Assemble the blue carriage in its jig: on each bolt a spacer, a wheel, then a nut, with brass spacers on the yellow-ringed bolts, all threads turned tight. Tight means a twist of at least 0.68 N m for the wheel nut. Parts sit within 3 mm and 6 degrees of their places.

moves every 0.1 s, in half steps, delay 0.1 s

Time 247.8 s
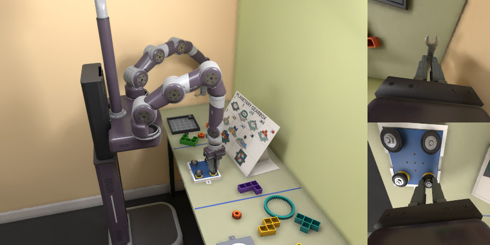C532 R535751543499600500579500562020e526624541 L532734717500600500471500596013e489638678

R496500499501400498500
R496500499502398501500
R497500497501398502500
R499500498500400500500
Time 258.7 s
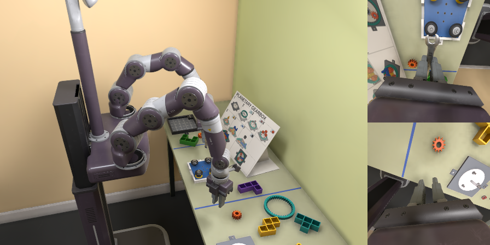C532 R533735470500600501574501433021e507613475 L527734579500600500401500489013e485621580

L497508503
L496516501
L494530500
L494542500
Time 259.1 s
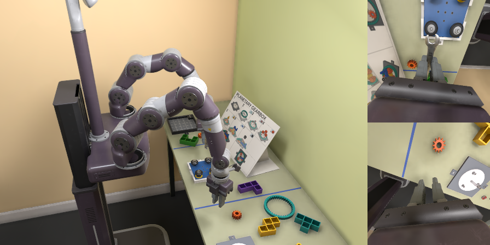C532 R534735470500600501574500433021e507613475 L527737579499600500401499489013e487624580

L495544503
L497538503
L496526501
L496512501
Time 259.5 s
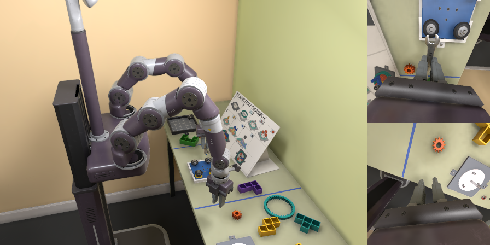C532 R534735470500600501574500433021e506613475 L527746580499600500401499489013e490630580

L498502501
hold
hold
L496504499501498498500
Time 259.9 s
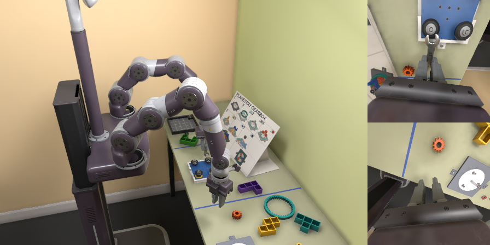C532 R534735470500600501574500433021e506613475 L527747580500600500401500489013e490631580

L496512499501494498500
L497512495500494500500
L500510492500496500500
L503506488
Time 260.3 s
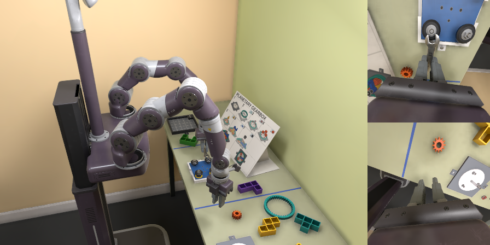C532 R534735470500600501574500433021e507613475 L527750578500600500401500485013e491633579

L504500486
L503498488
L504498493
L505498497500508500500
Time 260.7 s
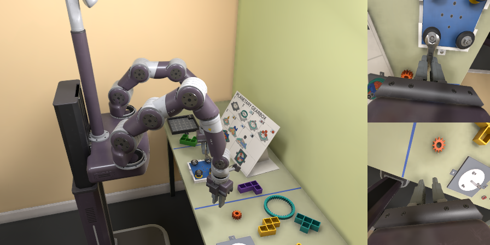C532 R534735470500600501574500433021e507613475 L528751576500600500401500485013e491634577

L508498502500518500500
L510498503498524499500
L510498503499526498500
L512498503501528498500
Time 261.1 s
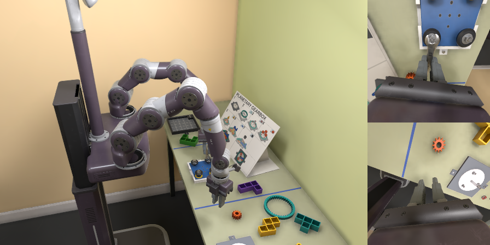C532 R534735470500600501574500433021e507613475 L530751576500600500400500500013e492635578

L512498503501526498500
L510498503501522498500
L508498502501518498500
L506498502501512498500
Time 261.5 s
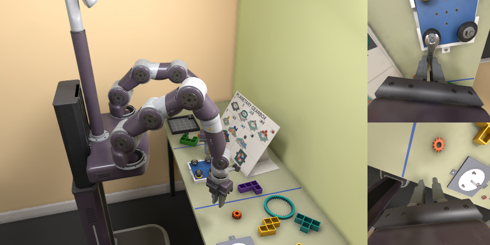C532 R533735470500600501574500433021e507613475 L532751576500600500401500514013e493635578

hold
hold
L498498501501496498500
L493496502501488498500
L493494502
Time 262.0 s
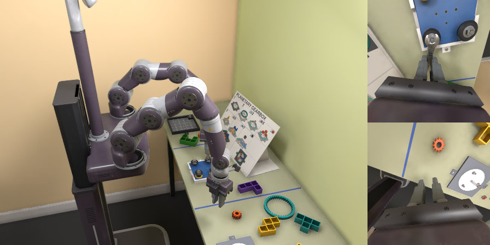C532 R534735470500600501574501433021e507613475 L531751576500600500401500512013e492635578

L496488501500496500500
L496480501
L491476502
L475478502500502500500
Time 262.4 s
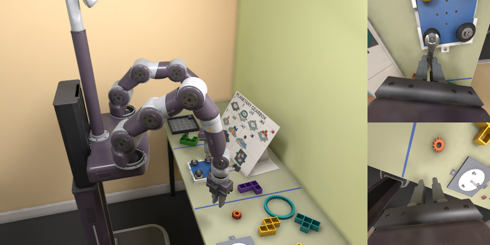C532 R534735470500600501574501433021e507613475 L531748576500600500400500509013e491632578

L454484500500506500500
L440490499500508500500
L432496500499510502500
L442502501499508502500
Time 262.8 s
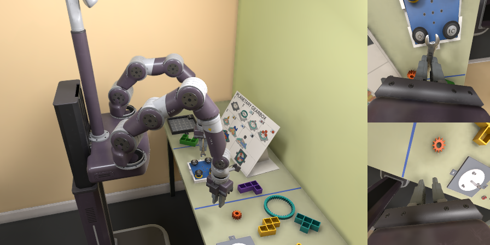C532 R534735470500600501574501433021e507613475 L521745576501600500401501513013e486626577

L458508501500506500500
L477510500
L492508500
L498504501
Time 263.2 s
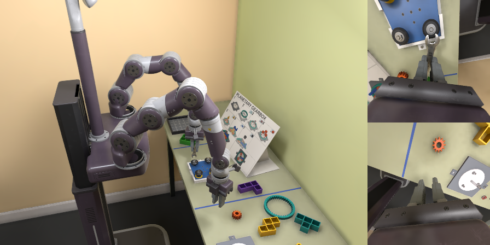C532 R534735470500600501574501433021e507613475 L513747576501600500401501517013e485626577

hold
hold
hold
L496504501500496500500
L496512501500492500500
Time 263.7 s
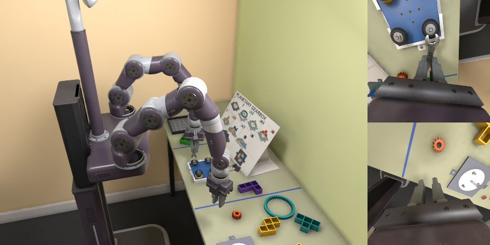C532 R534735470500600501574500433021e507613475 L513748576500600500401500517013e485626577

L497512497500492500500
L498510491
L497506487500498500500
L500500485
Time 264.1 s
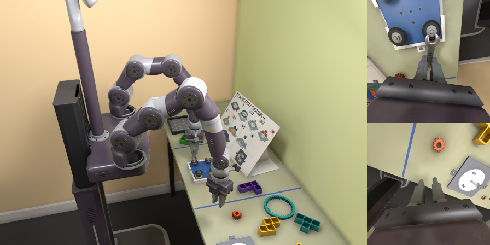C532 R534735470500600501574500433021e507613475 L513750574500600500401500512013e487629576

L499498487
L500498492
L503498497498508499500
L507498498498518499500
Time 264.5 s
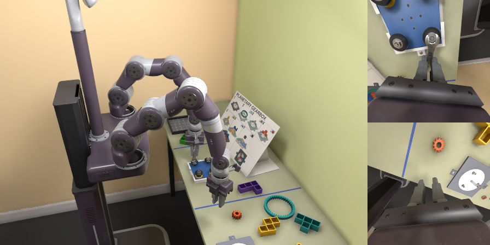C532 R534735470500600501574500433021e507613475 L513751572500600500401500512013e487629574

L508498500500524500500
L511498499500526500500
L511498499500528500500
L511498499500526500500
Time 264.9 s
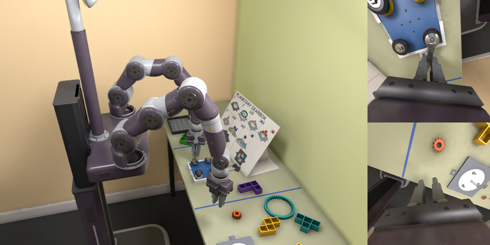C532 R534735470500600501574500433021e507613475 L515751571500600500404500528013e487630574

L509498498501522498500
L507498498501518498500
hold
hold
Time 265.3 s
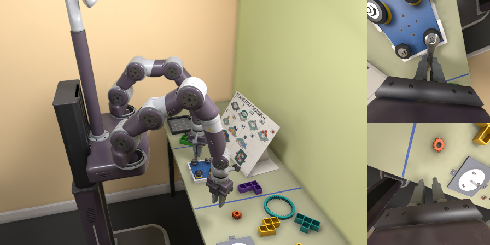C532 R534735470500600501574500433021e507613475 L517751571499600500408499539013e488630574

L498498501501498498500
L493498502501490498500
L493494502500490500500
L496488501
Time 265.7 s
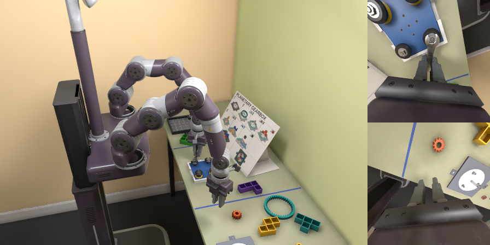C532 R534735470500600501574501433021e507613475 L516750571500600500406500535013e487629574

L498480499500500500500
L499476496500508500500
L505478481500526500500
L513484466500546500500
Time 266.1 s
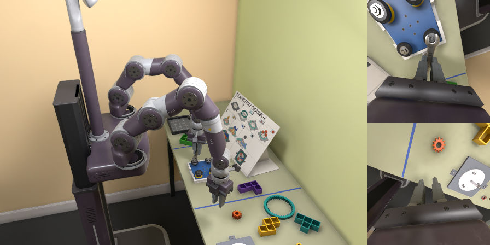C532 R534735470500600501574500433021e507613475 L517746570500600500408500540013e486626573

L517492453500564500500
L521496444498574499500
L522498442498576499500
L519498443498576499500
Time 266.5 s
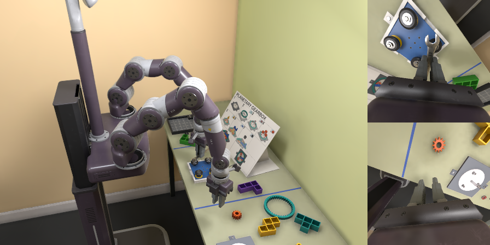C532 R534735470500600501574500433021e507613475 L521745559500600500438500578013e487628566

L519498443498574499500
L521498444500574500500
L521498444500574500500
L521500444498574499500
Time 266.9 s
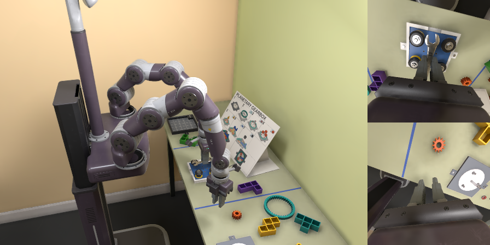C532 R534735470500600501574500433021e506613475 L526745546500600501490499600013e487632558

L522498442498572499500
L521498444498570499500
L517502453498560499500
L512506464498548499500
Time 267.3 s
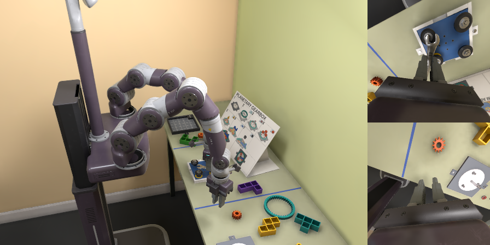C532 R534735470500600501574500433021e506613475 L531745533500600500543500590013e488637551

L506506479500528500500
L502506492500510500500
hold
hold
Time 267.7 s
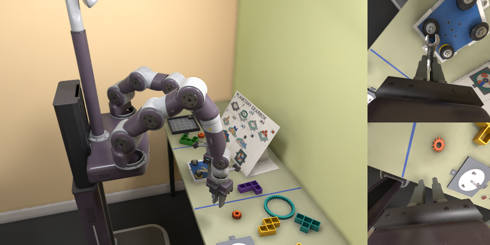C532 R534735470500600501574500433021e506613475 L532747529499600500558500581013e489639550

hold
hold
L497506503
L495512503501498498500
L491512504499496498500
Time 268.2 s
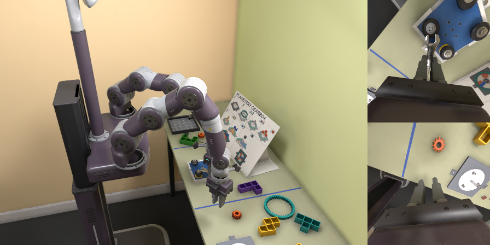C532 R534735470500600501574501433021e506613475 L532748529499600500558500581013e489640549

L486510505
L484506506
L484500506
L486498507
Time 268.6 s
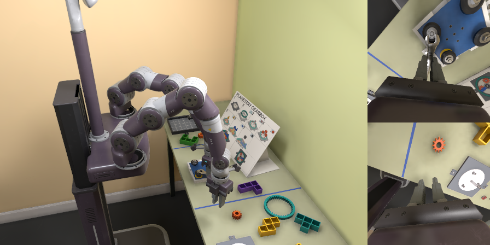C532 R534735470500600501574501433021e506613475 L530750530500600500557500582013e489640550

L486498505
L490498499500510500500
L491498494500520500500
L492498492500526500500
